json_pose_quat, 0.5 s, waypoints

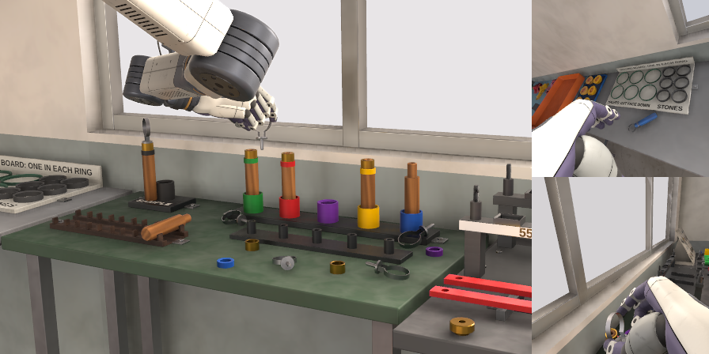R 497 -594 995, 47 -58 -66, -52 -79 31, 20, tips 15 23 125, 15 71 125, 6 44 67, -10 42 60, -21 41 54. L 609 -5 1147, 0 0 -100, -100 0 0, 96, tips 15 12 123, 21 -106 124, 4 -106 125, -13 -107 122, -28 -104 102. Base. Camera -955 -277 1220, 95 -21 -22, -23 -97 -3
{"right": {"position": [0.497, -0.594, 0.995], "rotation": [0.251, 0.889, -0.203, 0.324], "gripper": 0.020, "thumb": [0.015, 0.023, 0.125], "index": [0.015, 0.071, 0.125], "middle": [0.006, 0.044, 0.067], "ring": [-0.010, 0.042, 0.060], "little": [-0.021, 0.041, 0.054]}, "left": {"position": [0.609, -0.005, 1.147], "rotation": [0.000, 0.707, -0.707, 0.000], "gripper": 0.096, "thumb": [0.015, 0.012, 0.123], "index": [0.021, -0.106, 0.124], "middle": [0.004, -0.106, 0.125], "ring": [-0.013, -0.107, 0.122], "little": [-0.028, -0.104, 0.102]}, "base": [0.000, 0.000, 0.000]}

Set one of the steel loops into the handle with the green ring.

{"right": {"position": [0.549, -0.587, 0.996], "rotation": [0.268, 0.806, -0.282, 0.447], "gripper": 0.005, "thumb": [0.015, 0.030, 0.124], "index": [0.016, 0.064, 0.124]}, "left": {"rotation": [0.001, 0.707, -0.707, 0.001]}}
